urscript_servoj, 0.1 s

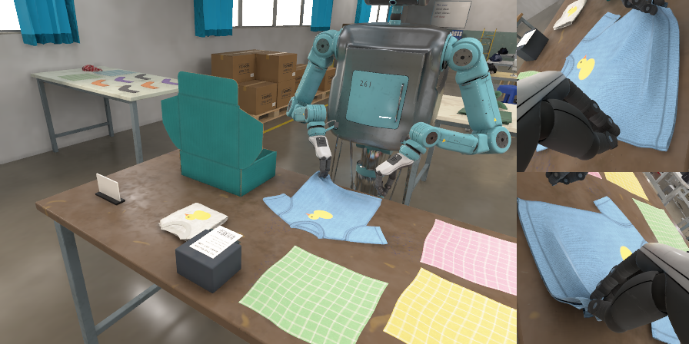R joints -2 24 -32 126 18 -73 3, 306 -97 862, -7 0 -100, 77 63 -5, 0, tips 18 45 121, 20 58 126, 5 53 123. L joints -2 31 -30 127 23 -69 4, 311 127 862, -7 0 -100, -78 63 5, 0, tips 13 -41 124, 22 -49 125, 4 -50 125. Torso joints 391. Base. Camera 1418 345 1395, -76 -50 -42, -56 83 3
servoj([-0.0426, 0.4238, -0.5625, 2.2039, 0.3197, -1.2665, 0.0563]) # right
rq_move(255) # right
set_thumb([0.018, 0.045, 0.121]) # right
set_index([0.020, 0.058, 0.126]) # right
set_middle([0.005, 0.053, 0.123]) # right
servoj([-0.0424, 0.5359, -0.5296, 2.2150, 0.4033, -1.2123, 0.0753]) # left
rq_move(255) # left
set_thumb([0.013, -0.041, 0.124]) # left
set_index([0.022, -0.049, 0.125]) # left
set_middle([0.004, -0.050, 0.125]) # left
set_torso([0.391])
set_base([0.000, 0.000, 0.0000])

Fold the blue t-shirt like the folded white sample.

set_thumb([0.021, 0.074, 0.104]) # right
set_index([0.020, 0.032, 0.113]) # right
set_middle([0.005, 0.045, 0.119]) # right
servoj([-0.0463, 0.5283, -0.5369, 2.2161, 0.3900, -1.2133, 0.0785]) # left
set_thumb([0.013, -0.035, 0.124]) # left
set_index([0.023, -0.060, 0.127]) # left
set_middle([0.004, -0.058, 0.126]) # left
